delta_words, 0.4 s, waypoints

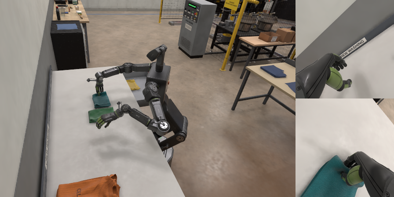R -395 1160 1640, 16 92 -37, -35 40 85, 9, tips 16 38 121, 21 62 125, 4 63 124, -13 60 121, -28 61 109. L -255 1041 1083, -39 91 -15, 84 42 33, 43, tips 15 -18 124, 21 -76 125, 4 -76 125, -12 -76 121, -28 -79 109. Base. Camera 2001, 5 58 81, 100 -8 0

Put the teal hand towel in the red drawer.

R right 2 down 1 near 4 tipnear 2 tipright 1 close 9t501512496i500490497m500495499r500497500l500498500 L right 0 open 1t500500500i500501500r500501500l501500500 B500500500
